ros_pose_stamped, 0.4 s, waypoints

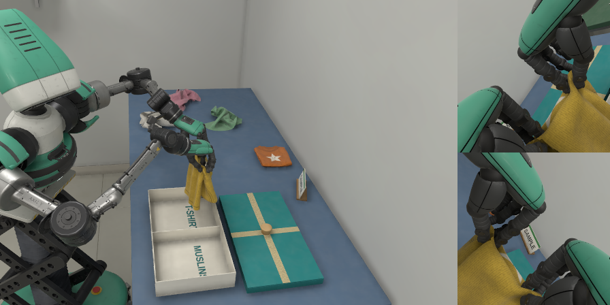R 558 100 253, 19 17 -97, 58 78 25, 1, tips 16 37 125, 22 53 126, 4 54 125, -13 48 121, -28 49 109. L 520 183 252, 24 3 -97, -96 13 -23, 2, tips 16 -37 124, 21 -54 127, 3 -54 125, -12 -43 119, -27 -49 109. Base. Camera 818 -976 990, -14 84 -52, 98 20 7
right_pose: {position: {x: 0.5584, y: 0.0999, z: 0.2531}, orientation: {x: 0.314, y: 0.941, z: 0.112, w: 0.064}}
right_gripper: {position: 0.0011}
right_thumb: {thumb_x: 0.0157, thumb_y: 0.0375, thumb_z: 0.1248}
right_index: {index_x: 0.0216, index_y: 0.0531, index_z: 0.1265}
right_middle: {middle_x: 0.0039, middle_y: 0.0540, middle_z: 0.1253}
right_ring: {ring_x: -0.0129, ring_y: 0.0477, ring_z: 0.1213}
right_little: {little_x: -0.0278, little_y: 0.0491, little_z: 0.1087}
left_pose: {position: {x: 0.5196, y: 0.1830, z: 0.2521}, orientation: {x: -0.658, y: 0.743, z: -0.069, w: 0.100}}
left_gripper: {position: 0.0019}
left_thumb: {thumb_x: 0.0156, thumb_y: -0.0369, thumb_z: 0.1245}
left_index: {index_x: 0.0211, index_y: -0.0537, index_z: 0.1266}
left_middle: {middle_x: 0.0033, middle_y: -0.0539, middle_z: 0.1254}
left_ring: {ring_x: -0.0119, ring_y: -0.0426, ring_z: 0.1195}
left_little: {little_x: -0.0272, little_y: -0.0492, little_z: 0.1087}
base: {forward: 0.0000, left: 0.0000, turn_left: 0.000}

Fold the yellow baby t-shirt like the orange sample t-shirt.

right_pose: {position: {x: 0.5584, y: 0.0999, z: 0.2231}, orientation: {x: 0.309, y: 0.934, z: 0.146, w: 0.105}}
right_gripper: {position: 0.0000}
right_thumb: {thumb_x: 0.0211, thumb_y: 0.0799, thumb_z: 0.1004}
right_index: {index_x: 0.0184, index_y: 0.0253, index_z: 0.1129}
right_middle: {middle_x: 0.0048, middle_y: 0.0426, middle_z: 0.1192}
right_ring: {ring_x: -0.0128, ring_y: 0.0472, ring_z: 0.1211}
left_pose: {position: {x: 0.5196, y: 0.1830, z: 0.2221}, orientation: {x: -0.649, y: 0.740, z: -0.084, w: 0.154}}
left_gripper: {position: 0.0000}
left_thumb: {thumb_x: 0.0210, thumb_y: -0.0784, thumb_z: 0.1008}
left_index: {index_x: 0.0190, index_y: -0.0271, index_z: 0.1134}
left_middle: {middle_x: 0.0048, middle_y: -0.0422, middle_z: 0.1193}
left_ring: {ring_x: -0.0118, ring_y: -0.0421, ring_z: 0.1186}
left_little: {little_x: -0.0270, little_y: -0.0500, little_z: 0.1087}
base: {forward: 0.0000, left: 0.0005, turn_left: 0.000}
